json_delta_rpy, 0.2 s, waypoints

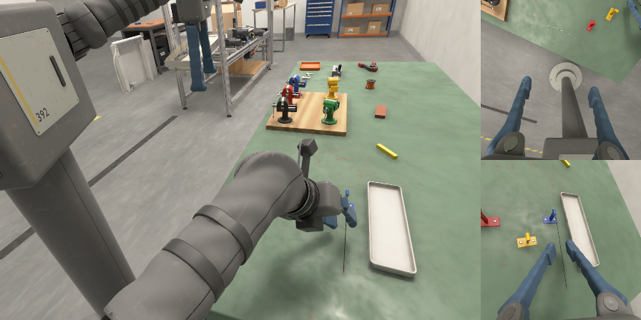R 653 -189 50, 64 30 -71, 75 -45 49, 22. L 408 83 281, 0 0 -100, -17 -99 0, 124. Camera 446 -538 449, 4 83 -55, 99 -9 -7

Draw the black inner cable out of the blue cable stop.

{"right": {"position": {"x": 3.4, "y": 2.1, "z": -3.6}, "rotation": {"roll": -0.4, "pitch": 0.1, "yaw": 0.5}}, "left": {"position": {"x": -0.1, "y": 0.0, "z": 0.0}}}
